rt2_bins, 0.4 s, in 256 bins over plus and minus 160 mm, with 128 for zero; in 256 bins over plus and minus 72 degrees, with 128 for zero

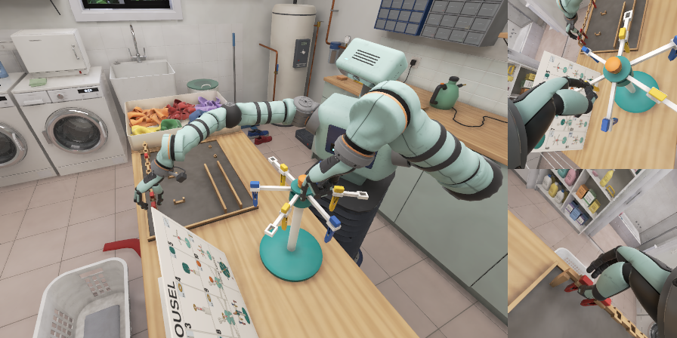R 723 -363 101, 0 0 -100, 90 -43 0, 25, tips 13 22 105, 18 60 105, 3 59 106. L 560 105 306, -15 27 -95, -47 83 31, 0, tips 28 -65 79, 24 -92 102, 4 -34 54. Base. Camera 932 212 647, -62 -51 -60, -65 76 2

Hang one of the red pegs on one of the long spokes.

0 128 128 126 128 128 128 224 128 132 128 128 123 128 128 122 128 128 128 128 128 128 128 255 128 128 128 128 128 128 128 128 128 128 128 128
